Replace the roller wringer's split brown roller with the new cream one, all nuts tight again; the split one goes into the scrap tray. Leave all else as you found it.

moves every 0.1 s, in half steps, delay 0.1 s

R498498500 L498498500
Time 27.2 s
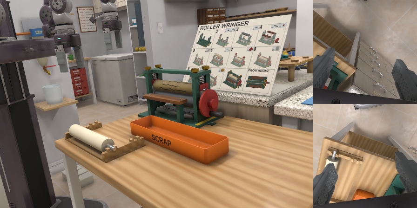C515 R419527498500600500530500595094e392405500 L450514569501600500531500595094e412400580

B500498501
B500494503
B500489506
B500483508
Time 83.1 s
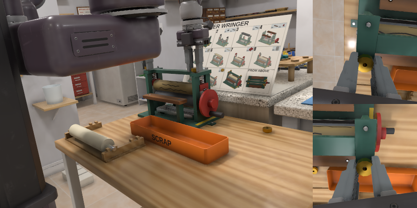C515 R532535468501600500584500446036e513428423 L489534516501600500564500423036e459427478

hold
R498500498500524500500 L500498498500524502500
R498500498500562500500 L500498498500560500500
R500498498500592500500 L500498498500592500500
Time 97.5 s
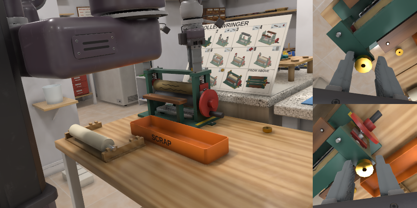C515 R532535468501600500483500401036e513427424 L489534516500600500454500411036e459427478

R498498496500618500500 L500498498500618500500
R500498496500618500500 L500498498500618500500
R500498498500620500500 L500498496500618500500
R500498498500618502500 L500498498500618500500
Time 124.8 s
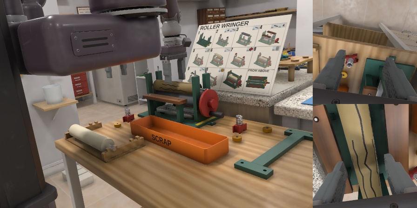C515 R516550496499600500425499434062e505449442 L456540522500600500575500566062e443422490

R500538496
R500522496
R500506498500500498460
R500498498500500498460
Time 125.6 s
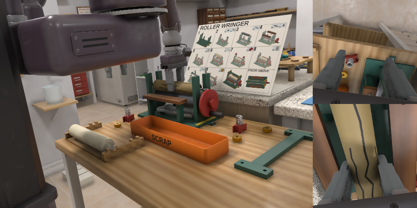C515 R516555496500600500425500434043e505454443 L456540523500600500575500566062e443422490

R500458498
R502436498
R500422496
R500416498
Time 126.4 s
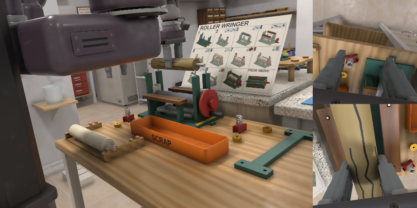C515 R516531496500600500425500434043e504436438 L456540522500600500575500566062e443422490

hold
hold
hold
R520492480500506500500 L517502472
R541488462500516500500 L537506444
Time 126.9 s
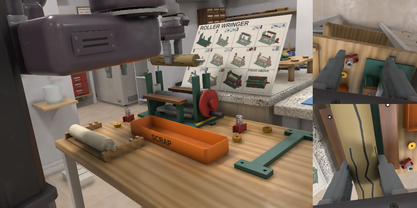C515 R517530495500600500424500435043e505435437 L458540521500600500575500566062e444422489

R567482441500526502500 L556510416
R583480426500532500500 L570514397
R591478421500534500500 L576516388
R591480419498534500500 L576516388
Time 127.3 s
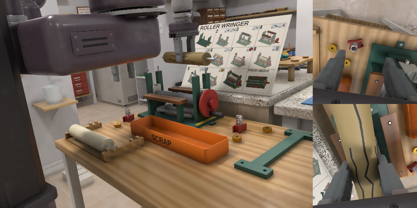C515 R531528483500600501413500451043e514427429 L470543504500600501575500566062e457421481

R591480419498534500500 L574518388
R591480421498536498500 L574518388
R591480421498536498500 L574518388
R587480423500534498500 L572516393
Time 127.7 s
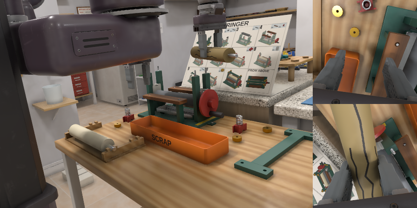C515 R550524467500600500403500475043e524421420 L486547481500600501575500566062e473423466

R570482437500528498500 L562514410
R550486455498520500500 L546510431
R526490477498510500500 L523504464
L505502489
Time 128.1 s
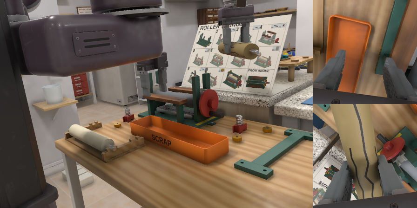C515 R565522454499600500400499494043e529420414 L498550463500600501575500566062e481426455

R496494502500500498500
L498498500500500500500
hold
hold
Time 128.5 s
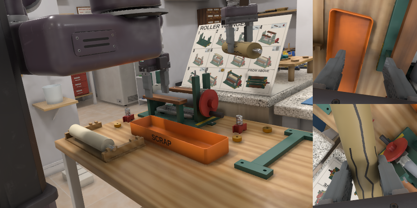C515 R564522455500600500400500494043e529420414 L498550463500600500575500566062e481426455

hold
R498494498
R496494500 L496500500
R494492501 L494500501
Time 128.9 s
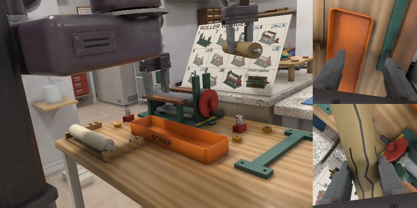C515 R565522455500600500400500494043e529420414 L498550463500600500575500566062e481426455

hold
hold
hold
L498498500 B497502500
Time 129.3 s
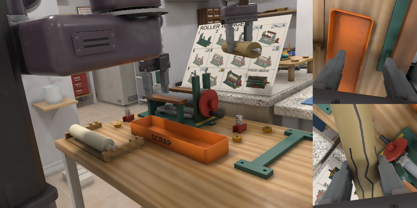C515 R564522455500600500400500494043e529419414 L498550463500600500575500566062e481426455

B490506500
B479513500
B467519501
B457525501
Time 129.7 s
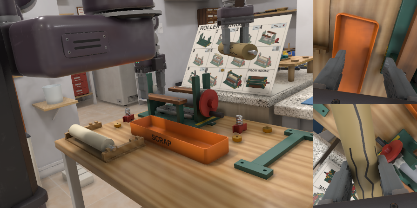C515 R553522451499600500400499494043e520419411 L487550459500600500575500566062e472426452

B451529501
B447532501
B445533501
B447532501
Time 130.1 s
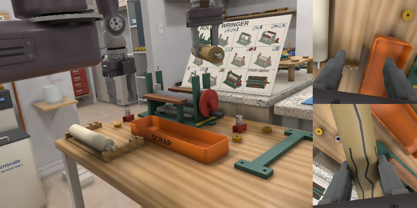C515 R531522443500600500400500493043e496419402 L464550451500600500575500566062e448426443

B450529501
B456526501
B465521500
B476514500
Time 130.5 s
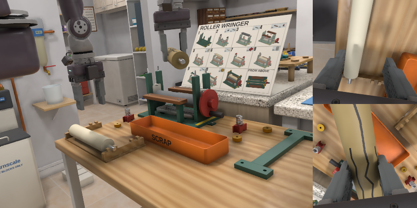C515 R508521435500600500400500493043e476420395 L442550443500600500575500566062e427426436

B487507500
hold
hold
hold
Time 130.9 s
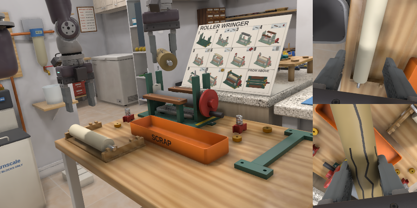C515 R508522434499600500400499493043e472420393 L441550443500600500575500566062e424426435

hold
hold
R494520497500488500500 L494508497
R498556498500474500500 L498524498
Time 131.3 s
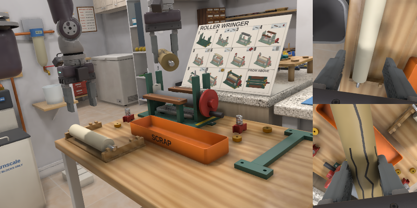C515 R507524434500600500401500490043e473421394 L440551442500600500575500566062e424427434

R500594500500462500500 L504542502
R500616500502452498500 L502554500
R498626498502448498500 L500558498
R496624496500448498500 L500556496
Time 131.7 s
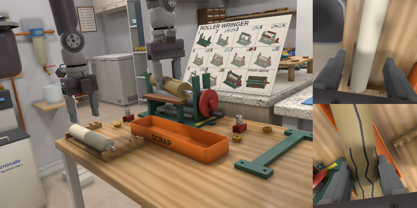C515 R507548434499600500409500458043e478436400 L441562442499600500575501566062e428437436

R496606496500458498500 L500546496
R496588498502470498500 L498538498
R496570498502484498500 L496532498500502498500
R496558498 L496528500
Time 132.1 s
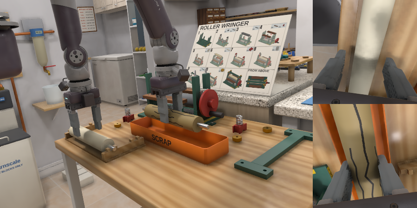C515 R507569434500600500422500438043e481453404 L442571442500600500575500566062e431445437

R496552498 L498524500
R498548498 L498522498
R498526498 L498514498
L498504500500500500460
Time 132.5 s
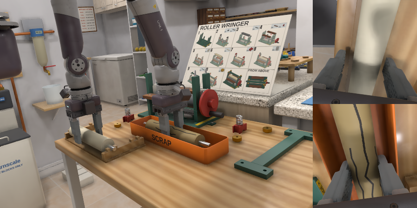C515 R507579434500600500422500437043e482463405 L442576442500600500575500566062e432450438

R496494500 L498498500500500500460
L496498498500500500460
L494498497500500500490
R498494498 L494498497500500500490
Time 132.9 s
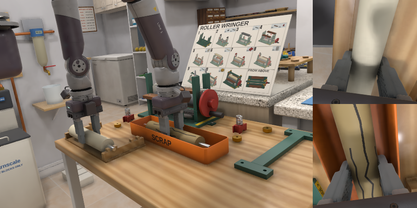C515 R507579434500600500422500438043e482463405 L442576442500600500575500566042e432450438

L494498497500500500490
hold
hold
hold
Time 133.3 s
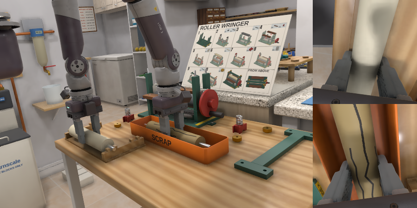C515 R507579434500600500422500438043e482462405 L442576442501600500575499566042e432450438

hold
hold
R496496498500498500510
R498498498500498500505
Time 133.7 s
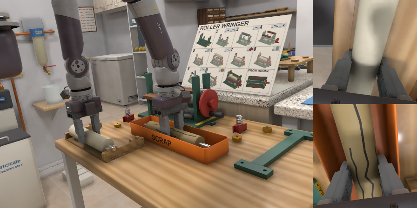C515 R507579434500600500422500437043e482463405 L442576442501600500575499566042e432450438

hold
hold
R496484498 L494486497
R496462498 L494464497
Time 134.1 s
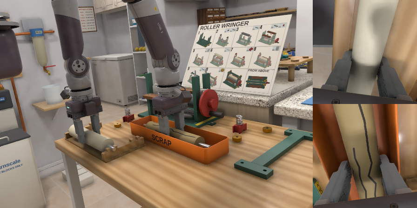C515 R507578434500600500422500437048e482462405 L442576442501600500575500566042e432450438

R498446500 L496444498
R498438498 L502430502
R496430498 L508420515
R492420501 L518408536
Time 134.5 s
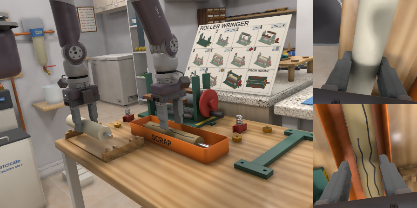C515 R507566434501600501422501437048e480450404 L442563443500600500575500566042e428437437

R483406508 L525402554
R471394513500498502500 L530404565
R459388516500496502532 L533408571
R451388517498496500500 L533408575
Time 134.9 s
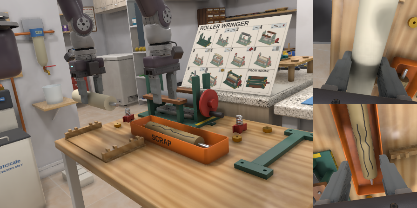C515 R502544437501600501423501436053e474433401 L448543456500600500575501566042e420425440

R446390519498496500500 L536410577
R442394524498496502500 L538412579
R446408523498496502500 L533424569
R456430518 L525440556
